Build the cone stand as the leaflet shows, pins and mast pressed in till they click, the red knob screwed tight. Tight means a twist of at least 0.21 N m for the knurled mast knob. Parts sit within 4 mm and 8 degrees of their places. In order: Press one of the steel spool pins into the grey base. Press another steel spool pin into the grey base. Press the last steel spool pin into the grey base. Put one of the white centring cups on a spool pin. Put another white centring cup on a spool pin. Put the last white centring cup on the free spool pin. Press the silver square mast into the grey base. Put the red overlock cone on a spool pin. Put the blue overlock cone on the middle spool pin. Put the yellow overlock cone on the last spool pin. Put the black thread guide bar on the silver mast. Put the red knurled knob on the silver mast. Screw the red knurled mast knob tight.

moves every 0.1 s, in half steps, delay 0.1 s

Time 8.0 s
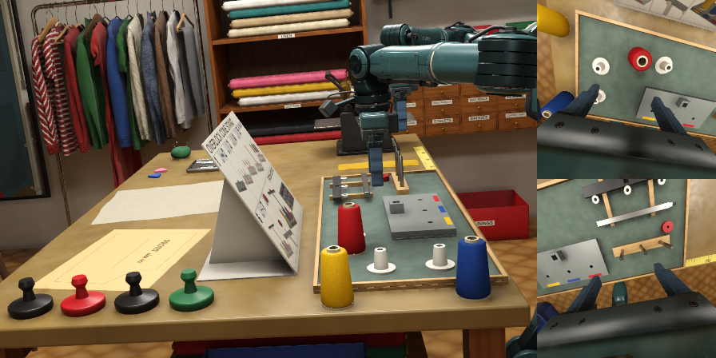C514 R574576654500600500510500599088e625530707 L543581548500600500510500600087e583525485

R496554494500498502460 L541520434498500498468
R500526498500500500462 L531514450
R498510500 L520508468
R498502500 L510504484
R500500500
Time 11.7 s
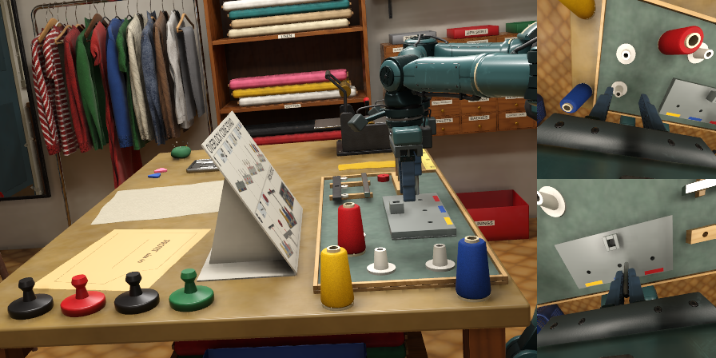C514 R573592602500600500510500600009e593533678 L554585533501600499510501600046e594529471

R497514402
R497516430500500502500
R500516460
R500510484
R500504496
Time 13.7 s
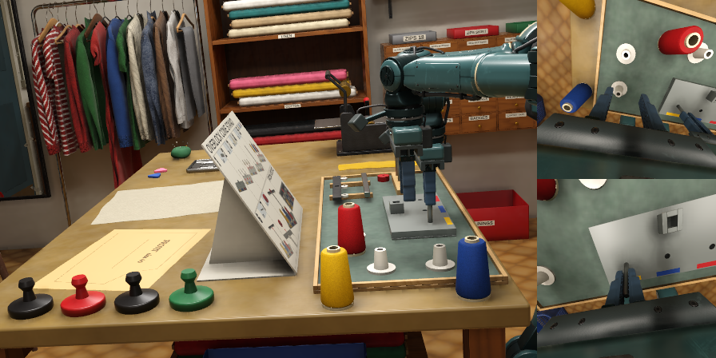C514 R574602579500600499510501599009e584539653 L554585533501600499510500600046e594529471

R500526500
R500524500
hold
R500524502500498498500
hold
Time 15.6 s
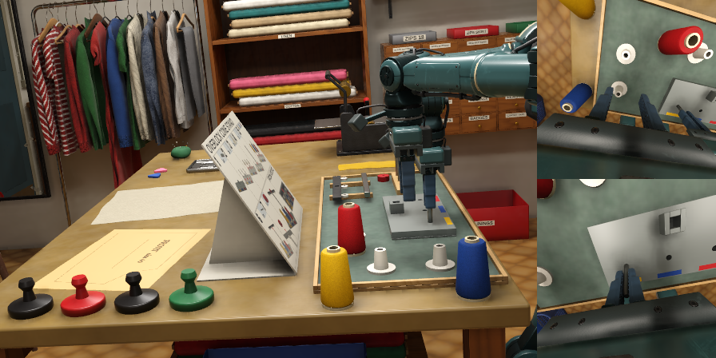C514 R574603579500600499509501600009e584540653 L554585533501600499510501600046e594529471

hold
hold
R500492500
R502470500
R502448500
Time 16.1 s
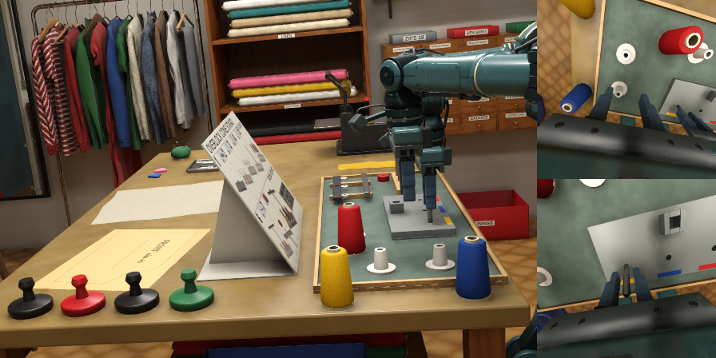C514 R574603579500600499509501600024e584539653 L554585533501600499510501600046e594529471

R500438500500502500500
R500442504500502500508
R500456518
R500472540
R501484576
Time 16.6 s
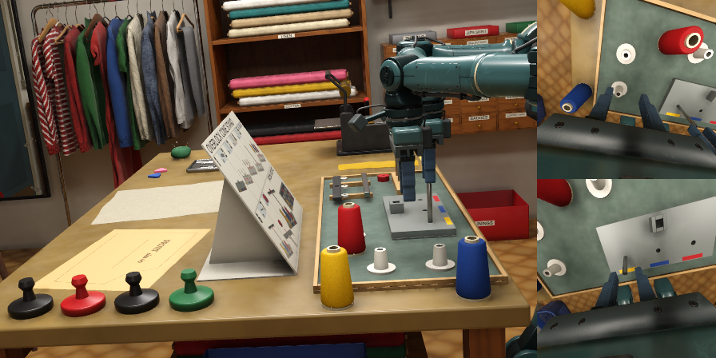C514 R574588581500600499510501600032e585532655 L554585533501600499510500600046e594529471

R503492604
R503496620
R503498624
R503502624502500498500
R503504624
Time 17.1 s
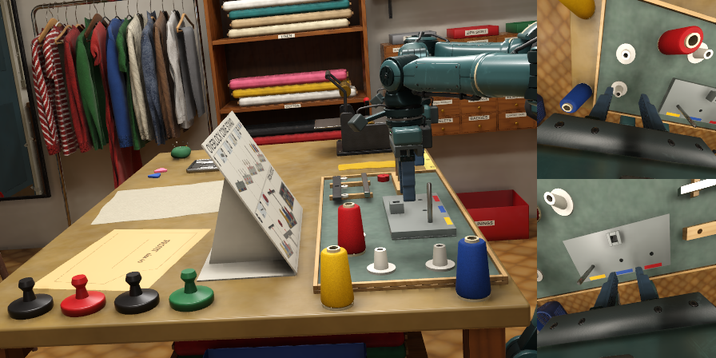C514 R574586608500600498510502599032e595532681 L554585533501600500510500600046e594529471

R503504624
R503502626
R503502626e591500565
R503504624500500498500
R503502616
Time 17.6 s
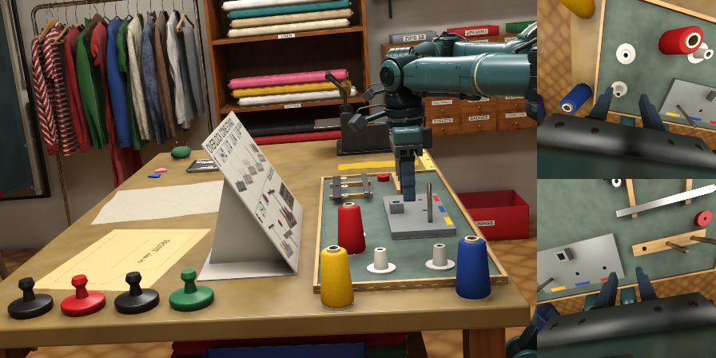C514 R574587643500600499510501600032e618534704 L554585533501600499510500600046e594529471

R503502600
R503502574
R501502544
R498502518
hold
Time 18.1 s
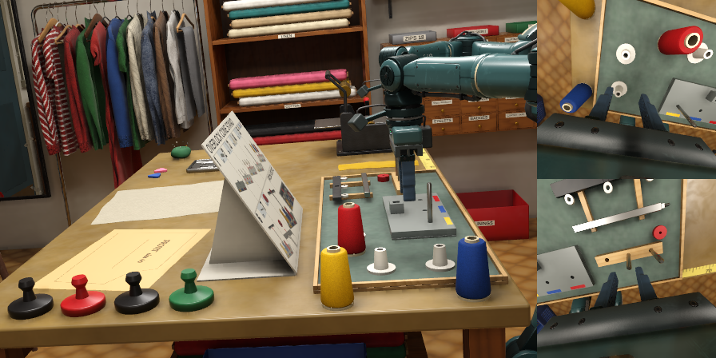C514 R575587666500600499510501600032e634536712 L554585533501600499510500600046e594529471

R500500500
hold
hold
R498522500
R498544502
R500556502
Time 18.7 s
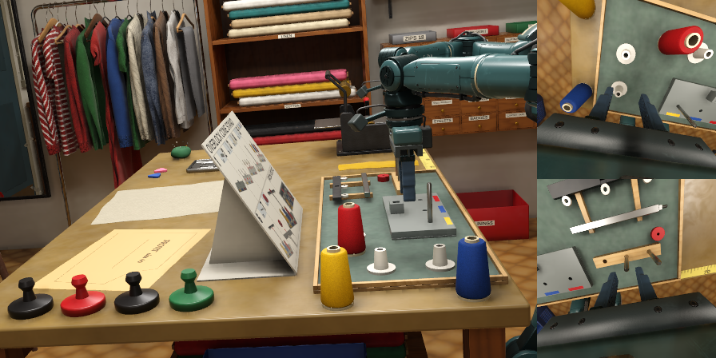C514 R574589667500600499510501600032e635537712 L554585533501600499510500600046e594529471

R500558500
R500552500
R500542500e498502500
R500522500e500498500
R500506500
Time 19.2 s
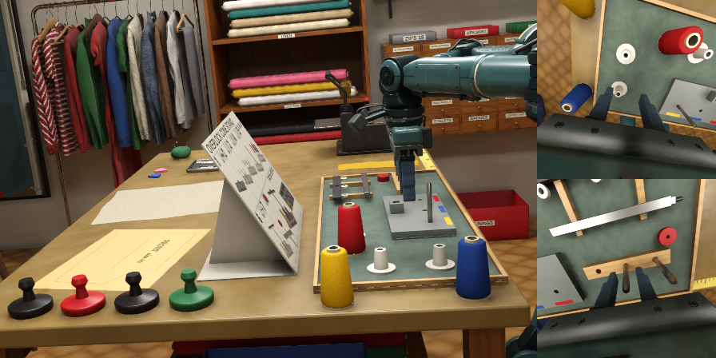C514 R574603667501600499510501599032e634540712 L554585533501600499510501600046e594529471

hold
R500500500500498500468
hold
R500500500500500500500
hold
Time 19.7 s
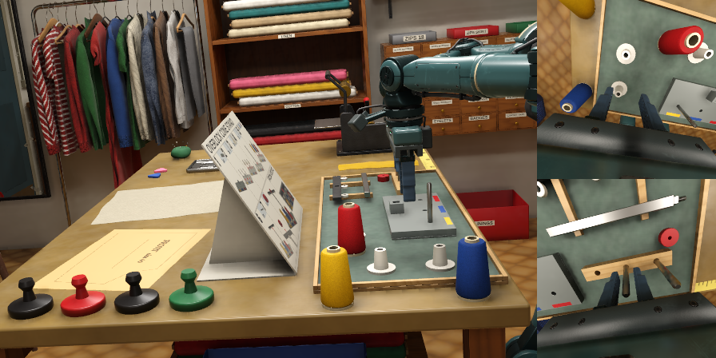C514 R574604667500600499509501600020e634540712 L554585533501600499510501600046e594529471

hold
hold
hold
hold
R500478500
R500456496
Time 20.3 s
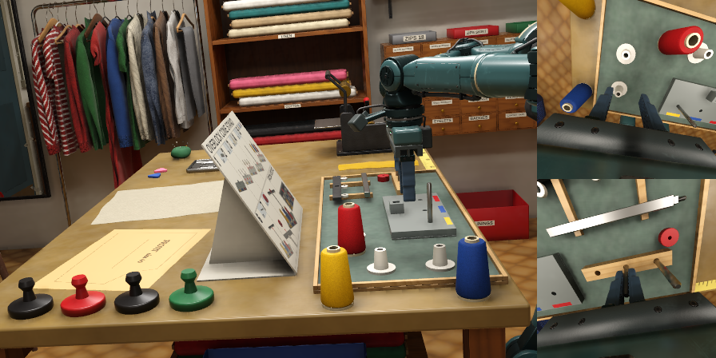C514 R574604667501600499510501600009e634540712 L554585533501600499510501600046e594529471

R500448478
R499454454
R497468420
R499486392
R499498378e413490453
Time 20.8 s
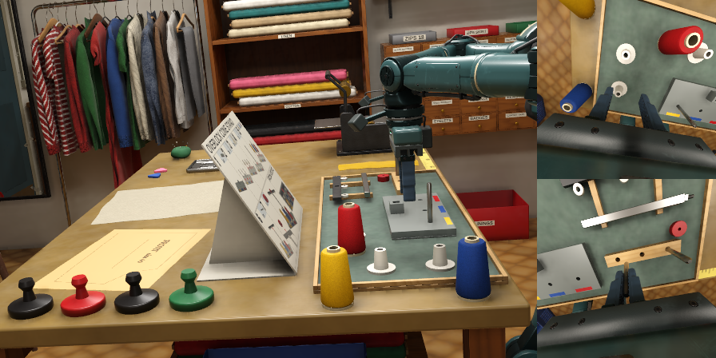C514 R574593654500600499509501600009e628538709 L554585533501600499510501600046e594529471

R499506376
R499510376
R501514376
R499512382500500502500
R499510392
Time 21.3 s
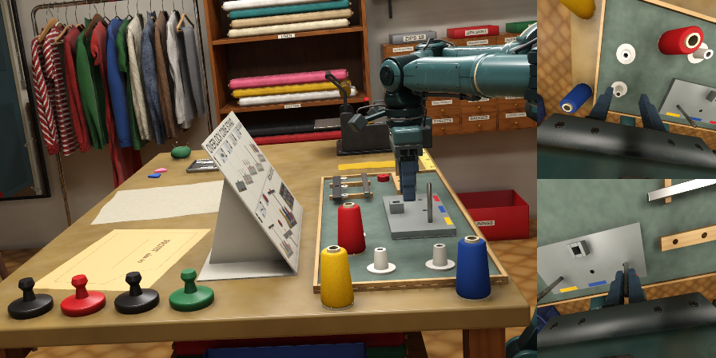C514 R575595620501600500509500600009e604537692 L554585533501600499510501600046e594529471

R501508420
R499504450
R500502476
R500500492
hold
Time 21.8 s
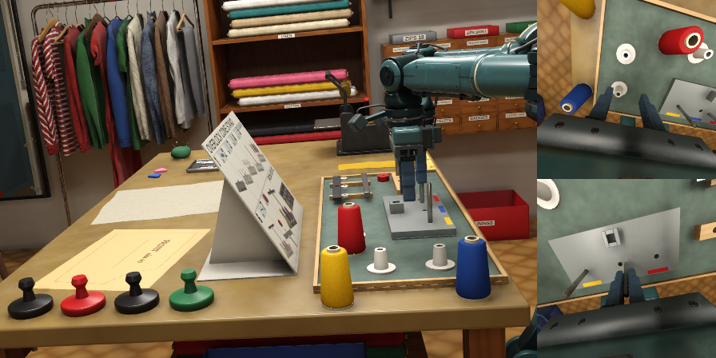C514 R575597604500600500510500600009e593539677 L554585533501600499510501600046e594529471

hold
R500500500
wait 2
R502506486
R502510474
R502514480e492500486
R500516494498500500500
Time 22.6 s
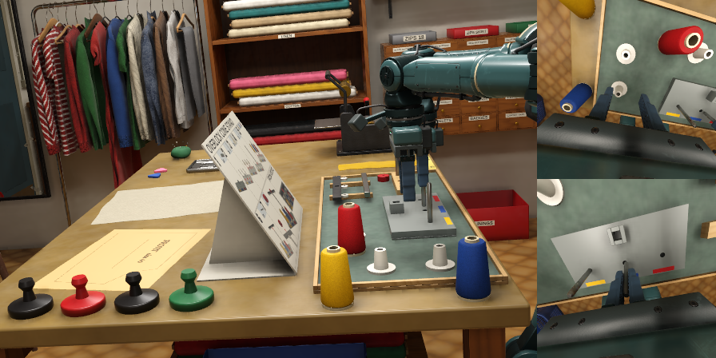C514 R575598600501600500509500600009e591539674 L554585533501600499510500600046e594529471

R500516500
R500516500
R500518500
R500522500
R500524500
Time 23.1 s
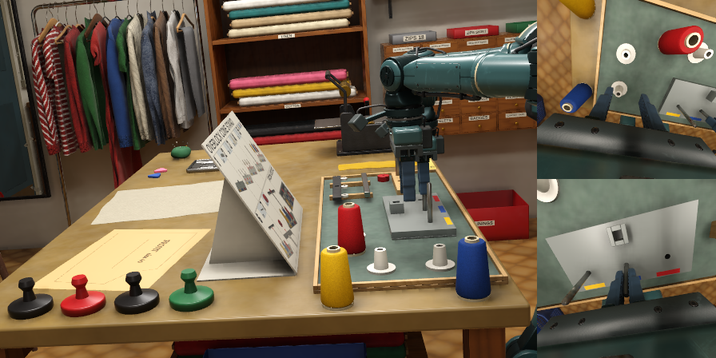C514 R576602600501600499509501600009e591541674 L554585533501600499510501600046e594529471

R500526500
R500524500
hold
hold
R500508500
R500498500
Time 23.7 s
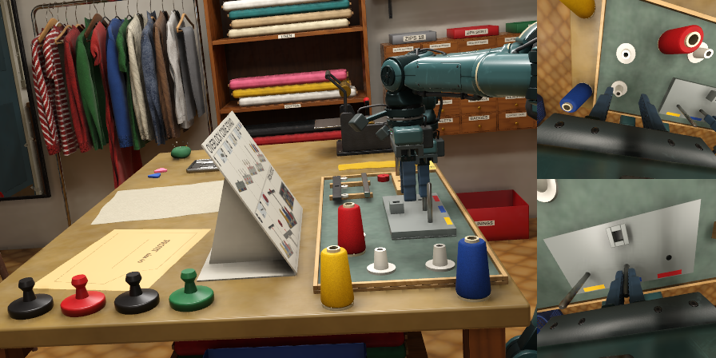C514 R575603600500600499510501600009e591542674 L554585533500600499510501600046e594529471

R502494500
hold
hold
hold
R500500500500500500500
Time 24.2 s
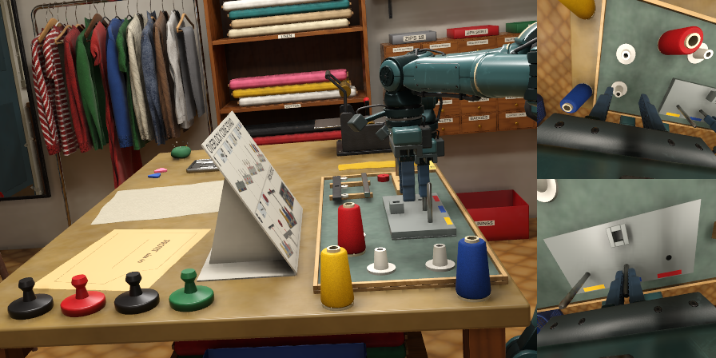C514 R575603600500600499510501600009e591542674 L554585533501600499510500600046e594529471

hold
hold
hold
R500500500500500500515
hold
hold
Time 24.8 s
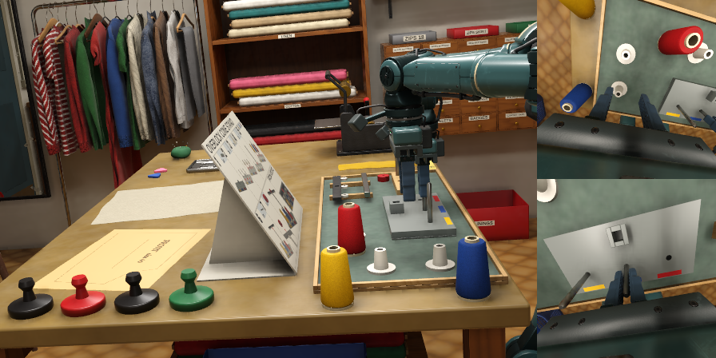C514 R575603600500600499510501600016e591542674 L554585533501600499510501600046e594529471

hold
R500498500
R502482500
R502460500500500498500
R500444500
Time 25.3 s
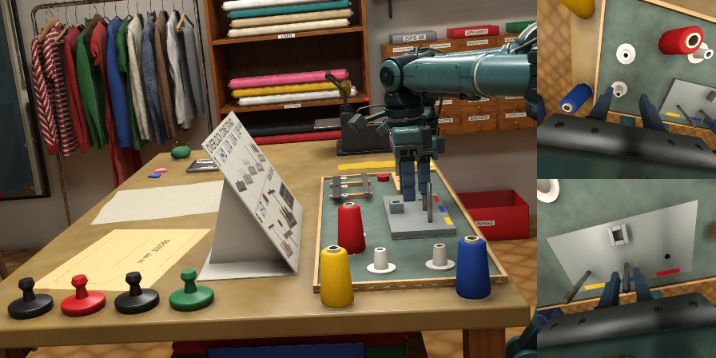C514 R576600600500600499509501600024e591541674 L554585533501600499510501600046e594529471

R498438500500500500508
R500448506
R500464520
R501476550
R501486580
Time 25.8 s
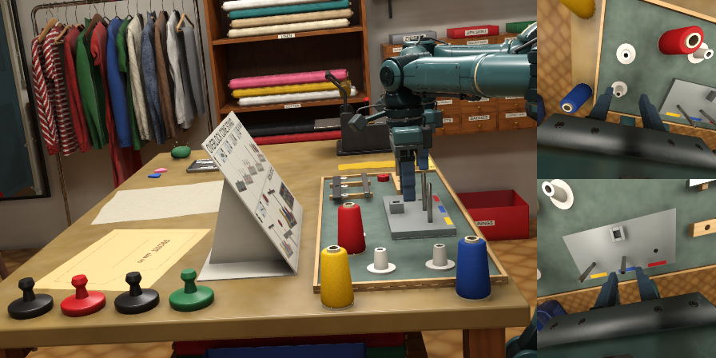C514 R576587603500600499509501600032e592534676 L554585533501600499510500600046e594529471

R501494602
R503498614
R503500620
R503500620
R503502620
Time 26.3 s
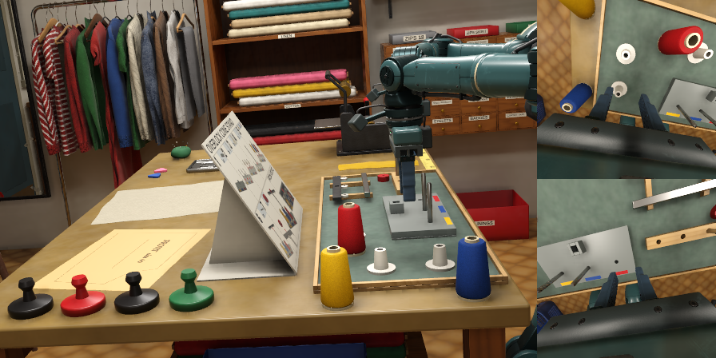C514 R576586633500600498509502600032e610535697 L554585533501600500510500600046e594529471

R501504618502502498500e585504551
R501504620e582498541
R503504620
R503504614
R501504604
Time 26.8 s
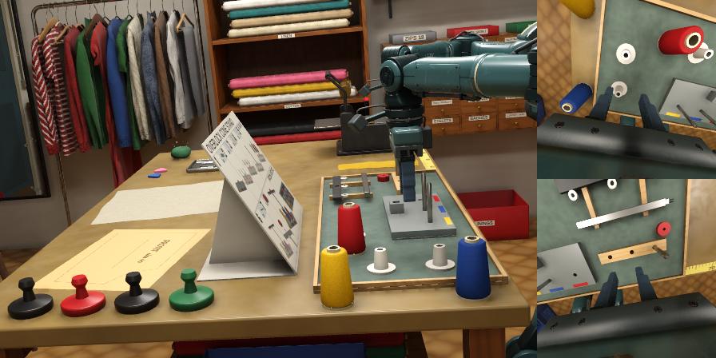C514 R576587666500600499510501599032e633536711 L554585533501600499510500600046e594529471

R501502580
R501500554
R500500528
R500500510500500500500
hold
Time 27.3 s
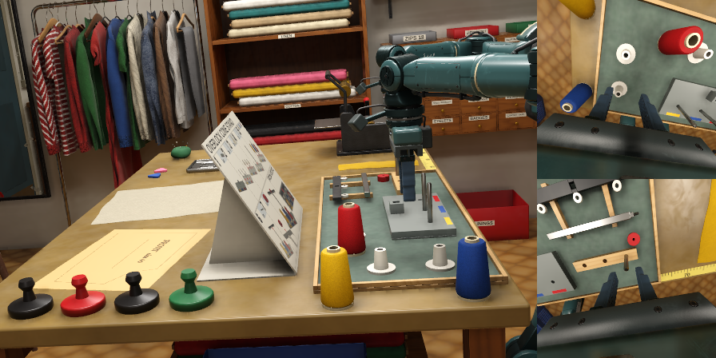C514 R576587682500600499510501599032e643538714 L554585533501600499510500600046e594529471

hold
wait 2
R498522500
R498544500
R498558500
R498560500
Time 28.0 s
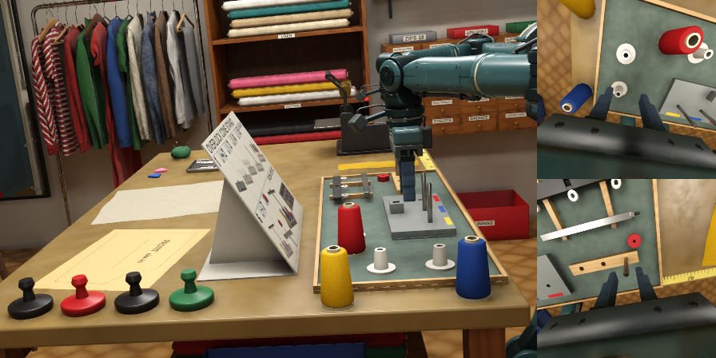C514 R575593682501600499510501599032e643539714 L554585533501600499510501600046e594529471

R500554500
R502542500
R502524500
hold
hold
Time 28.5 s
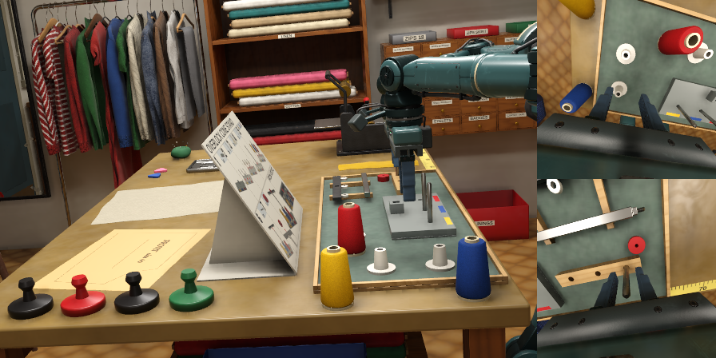C514 R575604682500600499510501599032e643541714 L554585533501600499510501600046e594529471

R500498500500498500468
hold
R500500500500500500500
hold
hold
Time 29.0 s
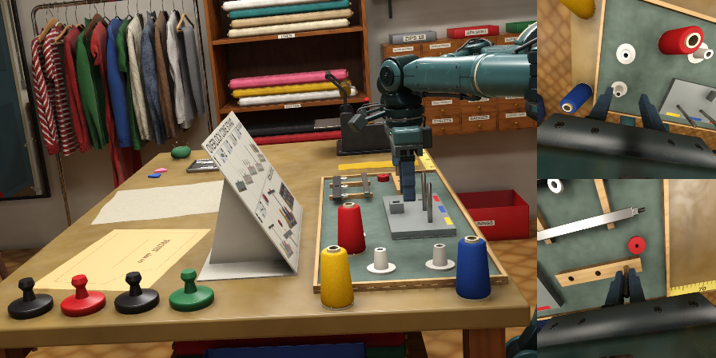C514 R575604682500600499509501600009e643541714 L554585533501600499510500600046e594529471

hold
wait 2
R500480500
R500460498
R500450484
R500452464
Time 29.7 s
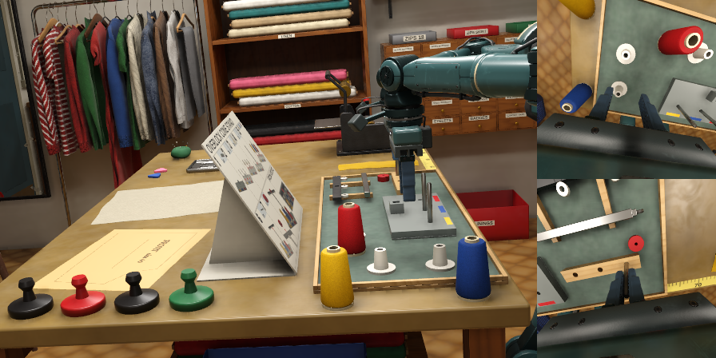C514 R575599682500600499510501600009e643541714 L554585533501600499510501600046e594529471

R499466432e466486492 Le500502500
R499482402e448490487
R501496388e436496479
R501506384e428498473
R501510384
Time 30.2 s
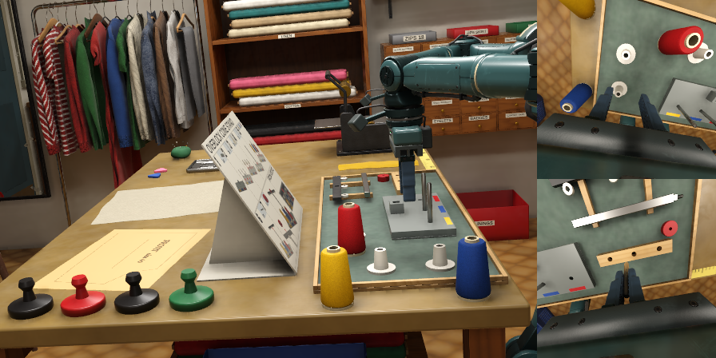C514 R576593658501600499509500600009e632538711 L554585533501600499510501600046e594529471

R501512386
R501514392
R501512402
R501508428
R499504454500500502500
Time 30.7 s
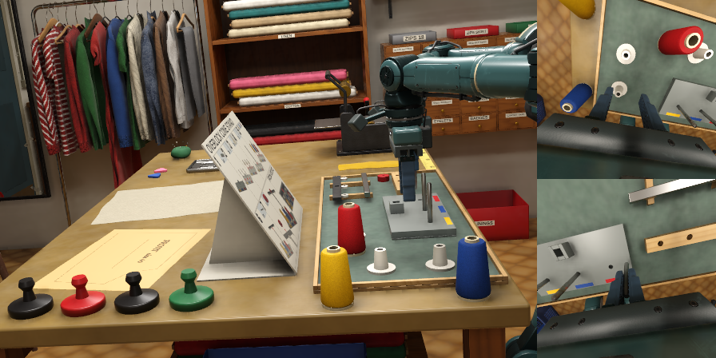C514 R577596629501600499509501600009e611540698 L554585533501600499510501600046e594529471

R500502478
R500500492
hold
hold
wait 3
R502506488e492498492
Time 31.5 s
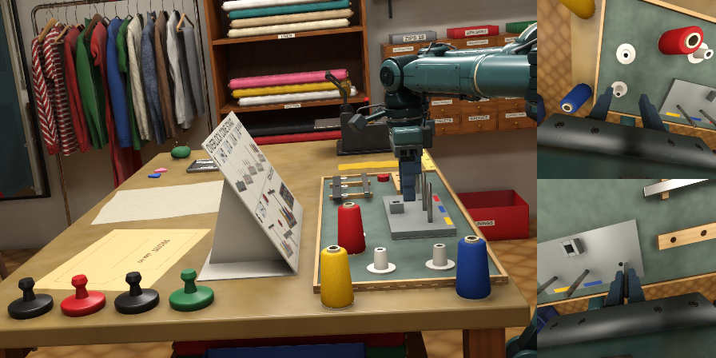C514 R577596625500600499509501600009e606540694 L554585533501600499510501600046e594529471

R502512476498500500500e484500482
R500514480
R500514492
R502516498
R502518500
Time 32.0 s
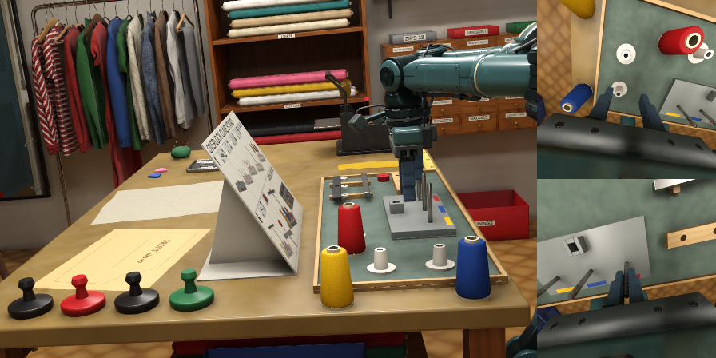C514 R577599621501600499510501600009e604541692 L554585533501600499510501600046e594529471

R500520500
R500522500
R500524500
R500524500
R500522500
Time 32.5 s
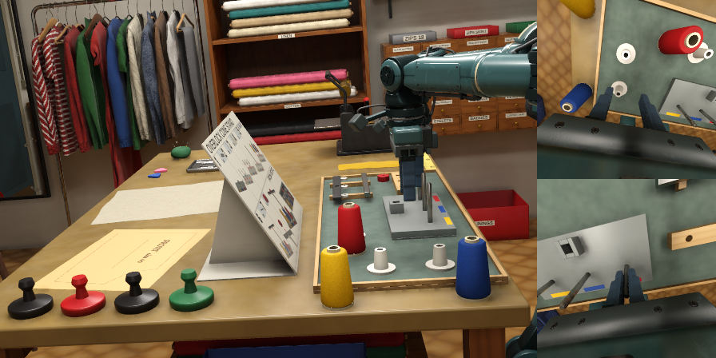C514 R577603621500600499510501600009e604543692 L554585533501600499510500600046e594529471

hold
hold
R500510500
R500498500
R500496500
hold
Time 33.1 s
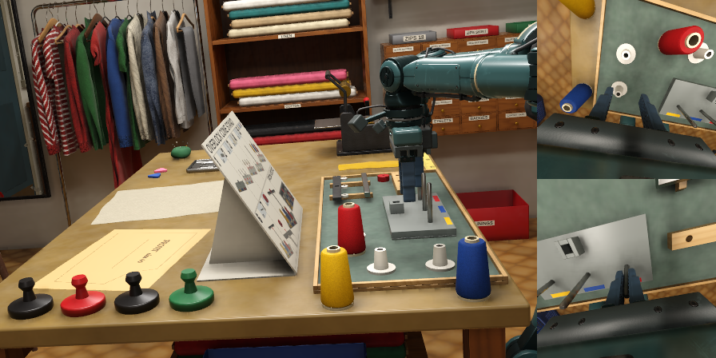C514 R577603621501600499509501600009e604543692 L554586533501600499510501600046e594529471

hold
R500494500
R500500500
hold
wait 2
R500500500500500500515
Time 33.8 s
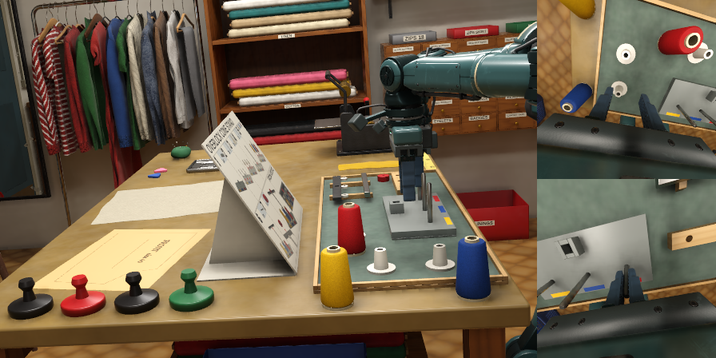C514 R577603622500600498509502600009e604543692 L554585533501600499510501600046e594529471

hold
hold
hold
R500498500 L500500502
R500480500 L502506516
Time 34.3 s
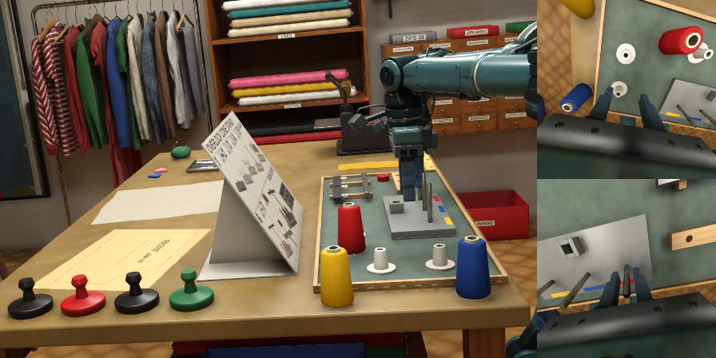C514 R577603621500600498509502600024e604543692 L554585533501600499510501600046e594529471

R500456500 L502514534
R500438500 L503524560
R498432500500502498512 L503532584
R492446512500518490500 L491536596
R486464528498538482500 L473538600
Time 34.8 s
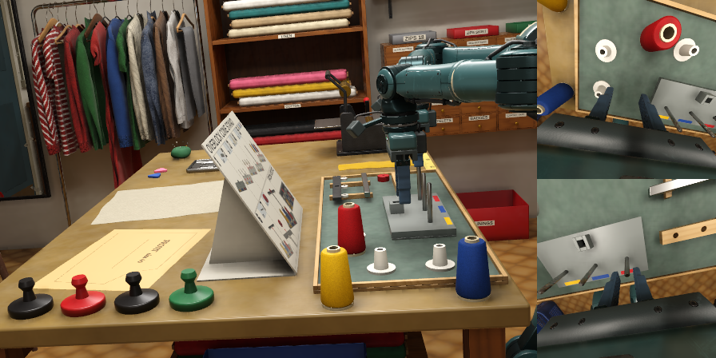C514 R577589622502600498511501599028e604537692 L554591548501600499510501599046e586530479

R480478540494550476500 L453536597
R477488548492554474500 L437530589e461514594
R475492548488556476500 L431526577e469512594
R473494546486556476500 L433524569502500502500
R471496546484556478500 L447520553
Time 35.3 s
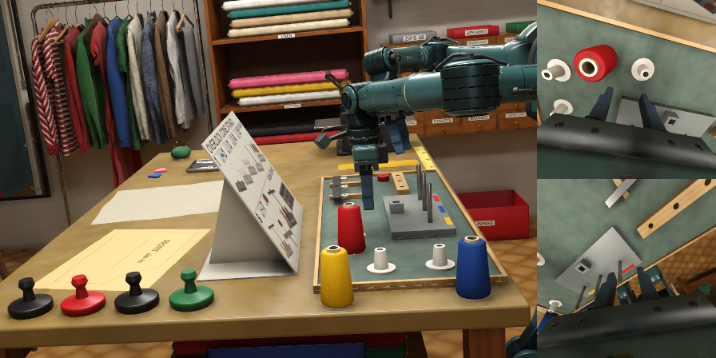C514 R571584633521597484557501582036e609537696 L538600572501600499510501600046e574534505

R469496544482556480500 L464512532
R468496542478556482500 L480506514
R466496542478556486500e534508524 L492502504
R465498544476556488500e536508524
R463496544474556490500e534508522
